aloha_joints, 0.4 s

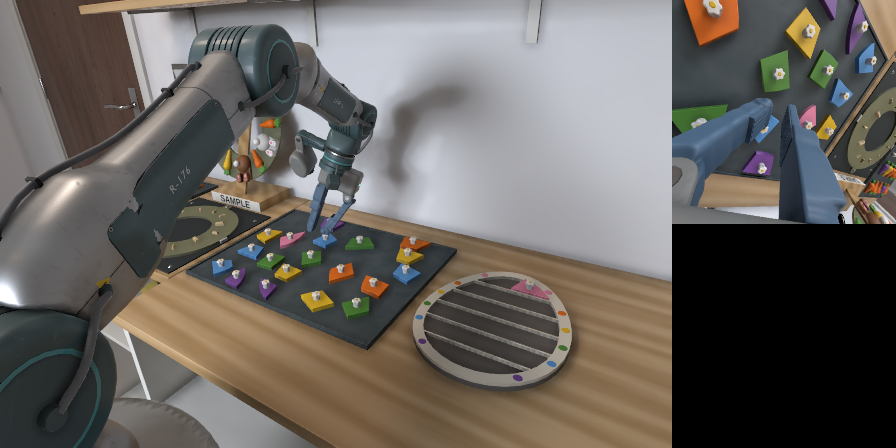R joints -54 62 55 21 75 -12, 369 604 65, -38 6 -92, -78 52 35, 16. Torso joints 150. Base. Camera 226 -283 496, 19 88 -43, 97 -24 -7
[-0.938, 1.080, 0.962, 0.359, 1.305, -0.201, 0.18, 0.150, 0.000, 0.000, 0.000]

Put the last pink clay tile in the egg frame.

[-1.031, 1.062, 1.039, 0.434, 1.104, 0.125, 0.17, 0.150, 0.000, 0.000, 0.000]
